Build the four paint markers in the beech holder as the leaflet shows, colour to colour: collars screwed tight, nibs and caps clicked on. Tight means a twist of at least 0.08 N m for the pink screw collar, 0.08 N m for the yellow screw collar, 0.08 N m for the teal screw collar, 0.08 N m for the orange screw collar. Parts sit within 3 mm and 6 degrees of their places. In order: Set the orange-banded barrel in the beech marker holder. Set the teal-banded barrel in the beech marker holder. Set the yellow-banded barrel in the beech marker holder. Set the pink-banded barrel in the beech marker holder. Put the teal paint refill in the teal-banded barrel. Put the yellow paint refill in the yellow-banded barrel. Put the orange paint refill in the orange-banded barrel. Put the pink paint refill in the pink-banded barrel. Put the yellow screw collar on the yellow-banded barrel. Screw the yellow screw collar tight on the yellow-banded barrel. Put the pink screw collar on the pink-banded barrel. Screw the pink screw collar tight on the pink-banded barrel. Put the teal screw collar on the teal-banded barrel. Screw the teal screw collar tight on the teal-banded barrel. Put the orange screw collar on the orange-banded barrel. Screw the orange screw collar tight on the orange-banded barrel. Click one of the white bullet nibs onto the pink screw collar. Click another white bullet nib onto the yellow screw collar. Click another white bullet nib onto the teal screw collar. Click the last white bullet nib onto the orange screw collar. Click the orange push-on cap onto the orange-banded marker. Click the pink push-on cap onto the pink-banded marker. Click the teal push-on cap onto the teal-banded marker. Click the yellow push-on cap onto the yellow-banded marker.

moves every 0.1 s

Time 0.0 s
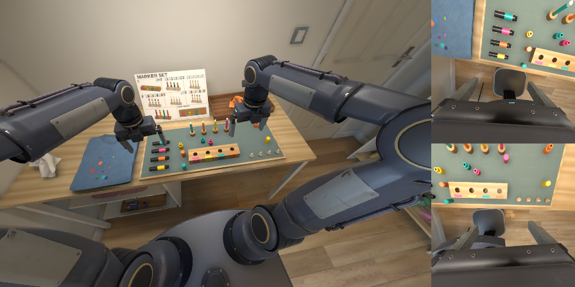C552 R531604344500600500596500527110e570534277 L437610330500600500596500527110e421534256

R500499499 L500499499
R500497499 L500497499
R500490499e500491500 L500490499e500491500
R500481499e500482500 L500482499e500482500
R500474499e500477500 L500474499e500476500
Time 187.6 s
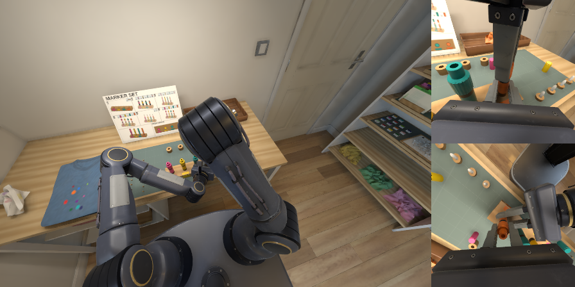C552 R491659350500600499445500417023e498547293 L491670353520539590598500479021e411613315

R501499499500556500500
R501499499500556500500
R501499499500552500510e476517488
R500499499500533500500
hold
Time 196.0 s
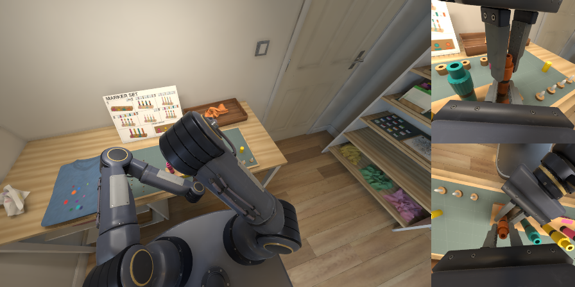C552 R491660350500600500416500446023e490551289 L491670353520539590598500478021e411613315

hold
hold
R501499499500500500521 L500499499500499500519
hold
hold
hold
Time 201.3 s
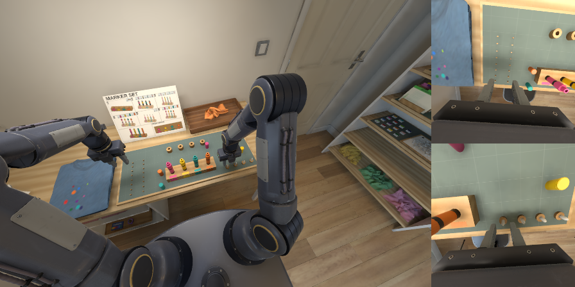C552 R518675348500600500596500528030e533546316 L395642330501600500596499528040e413541266

R501515499
R501509499501500500470
R500504499
R500502499
hold
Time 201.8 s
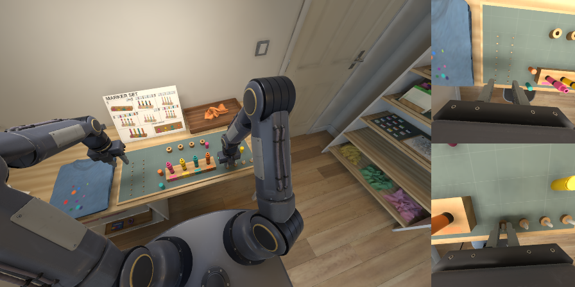C552 R518680348500600500596500528008e530549319 L395642330501600500596499528040e413541266

hold
hold
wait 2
R501492499
R500482499
R498469499
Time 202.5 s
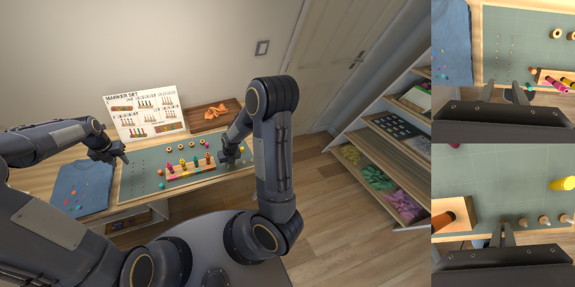C552 R518676348500600500596500528006e532547316 L395642330501600500596499528040e413541266

R494459498
R482452497
R470450495
R460454492
R454458491
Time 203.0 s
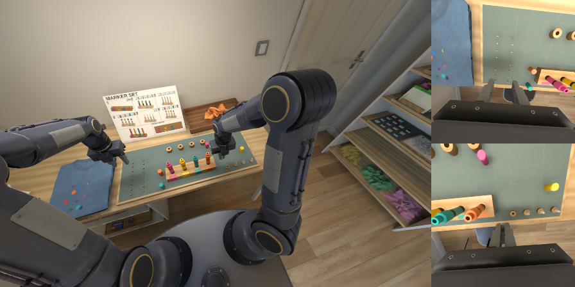C552 R506653346500600501596500528006e535537301 L395642330501600500596499528040e413541266

R450463491
R446466491
R446472490
R443475489
R442479489500499501500
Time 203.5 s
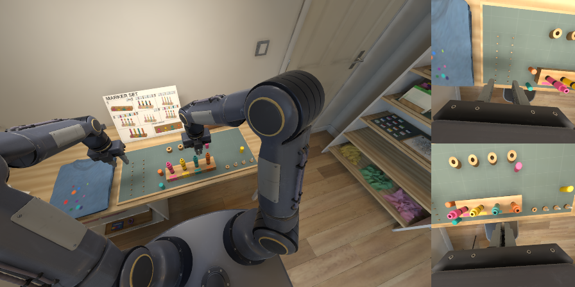C552 R482638342501600501596499528006e526536295 L395642330501600500596499528040e413541266

R440482489
R441490490
R441498489e457516499
R452511491
R465520493
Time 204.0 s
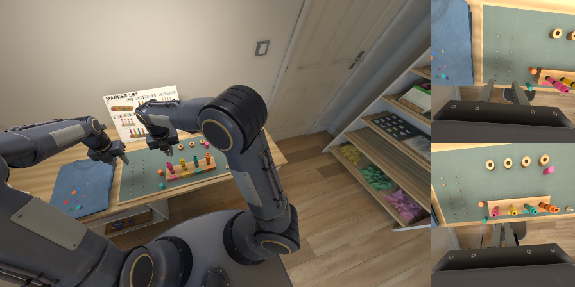C552 R449634337501600500596499529006e506543294 L395642330501600500596499528040e413541266

R480522497
R493516499
R500508499
hold
hold
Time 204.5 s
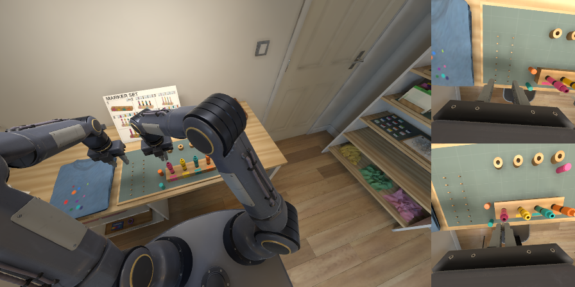C552 R443641336500600500596500528006e501546296 L395642330501600500596499528040e413541266

hold
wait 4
R502504501
R503508501
R503510501
R501508500
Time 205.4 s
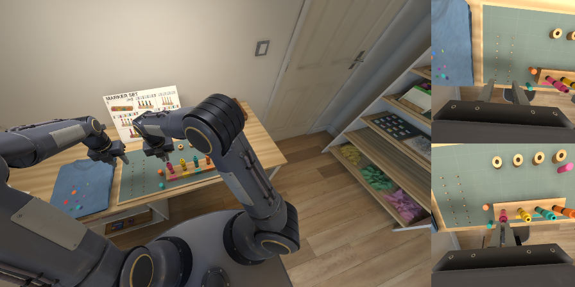C552 R444644337500600500596500528006e500547296 L395642330501600500596499528040e413541266

R501507499
R501506499
R501506499
R501505499
R502503499
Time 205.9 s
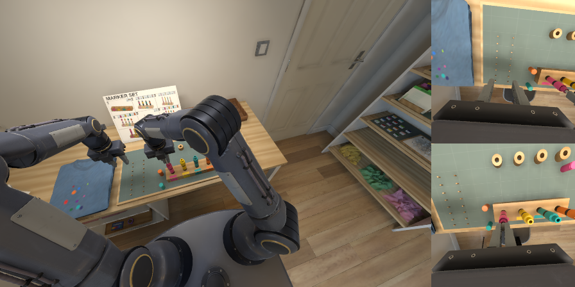C552 R443648336500600500596500528006e499548297 L395642330501600500596499528040e413541266

hold
hold
hold
R501503500
R501507500
R501508499
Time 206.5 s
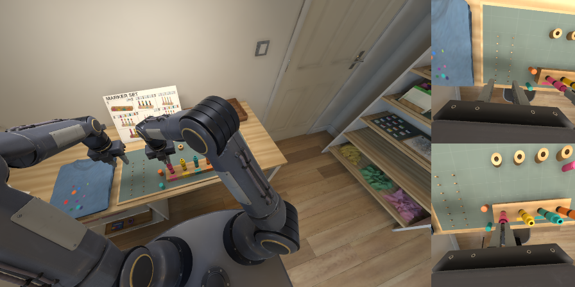C552 R444649337500600500596500528006e498549298 L395642330501600500596499528040e413541266

R501506499
R501507499
R502508499
R502508499
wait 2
R503504499
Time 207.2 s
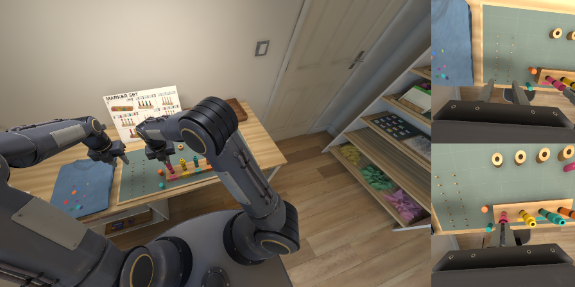C552 R443650337499600501596500528006e497550298 L395642330501600500596499528040e413541267

R503500499500500500524
L501499499
hold
hold
R501499499
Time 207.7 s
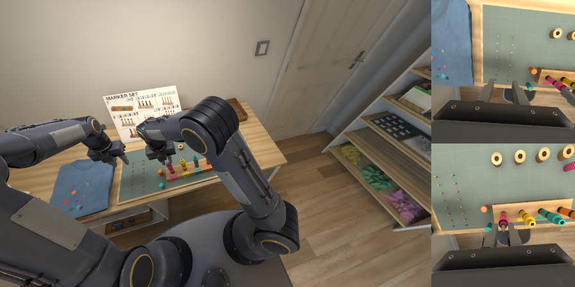C552 R443650337500600501596500529029e498549298 L395642330501600500596499528040e413541266

hold
hold
hold
R502491499
R503481500
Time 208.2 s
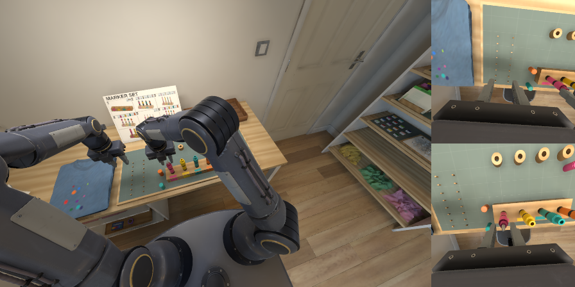C552 R444649336500600501596500528030e498549297 L395642330501600500596499528040e413541266

R508470501
R516467502
R533473505
R550485507
R560496510
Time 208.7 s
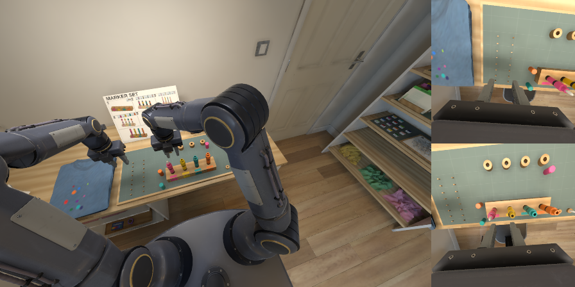C552 R453637338499600501596500529030e511541295 L395642330501600500596499528040e413541266

R565504511
R566511511499501499500
R564515510
R564519510
R562521510
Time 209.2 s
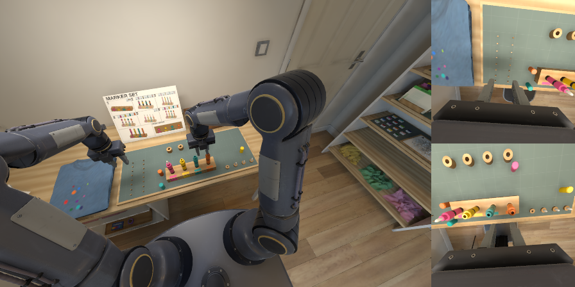C552 R489642344500600500596500528030e530536297 L395642330501600500596499528040e413541266

R563525510
R560528510
R558531509
R554534509
R545535507
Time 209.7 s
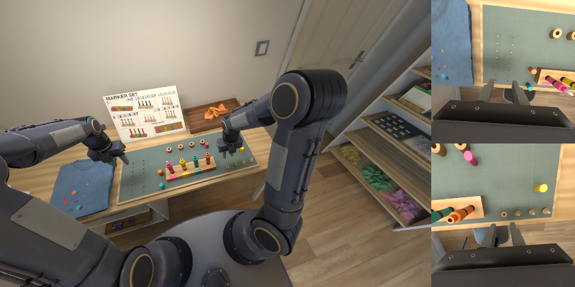C552 R519658350500600500596500528030e540538304 L395642330501600500596499528040e413541266

R536536505
R521528503
R510519501
R503509499
hold
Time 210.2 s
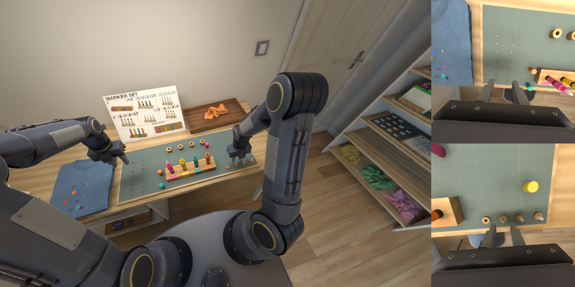C552 R530671351500600500596500528030e542544314 L395642330501600500596499528040e413541266

R500500499
hold
hold
hold
R501505500
R501511500
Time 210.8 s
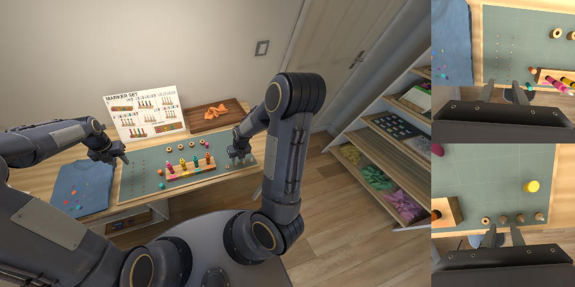C552 R530672351500600500596500528030e541544314 L395642330501600500596499528040e413541266

R501516500
R501518500
R501515500
R500509499500500500470
R500504499
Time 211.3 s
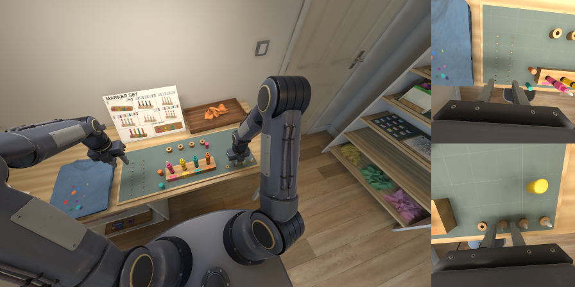C552 R530679351500600500596500528030e539549320 L395642330501600500596499528040e413541266

hold
hold
hold
hold
hold
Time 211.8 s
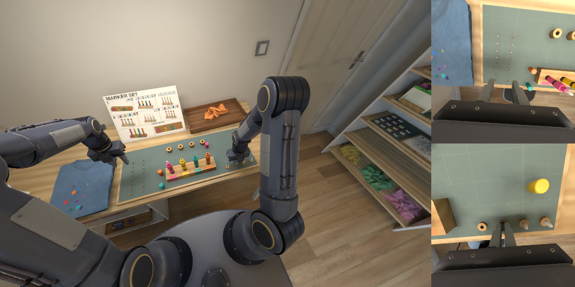C552 R530680351500600500596500528006e539549321 L395642330501600500596499528040e413541266

hold
hold
R501491499
R500481499
R496468498
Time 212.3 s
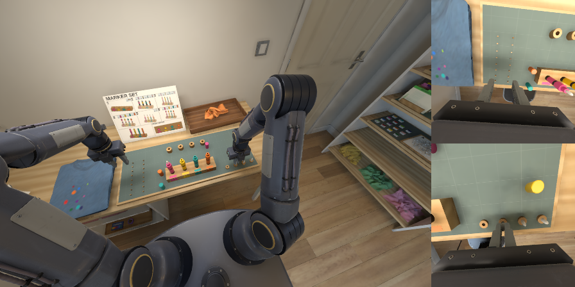C552 R530675351500600500596500528006e540547318 L395642330501600500596499528040e413541266

R490458497
R476451495
R463452493e493482467
R453456492e488486473
R448460492e486491479
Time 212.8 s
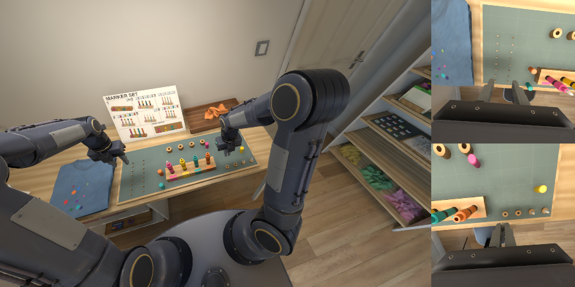C552 R513651349500600500596500528006e539537301 L395642330501600500596499528040e413541266

R445466491
R441469490
R441473489
R439476489
R439482489
